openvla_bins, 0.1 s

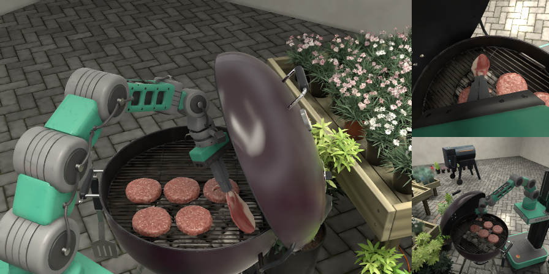R 56 137 1448, 35 86 36, -64 51 -58, 0. Camera 1813, -1 -82 -57

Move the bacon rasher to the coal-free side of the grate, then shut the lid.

121 119 118 128 123 119 0
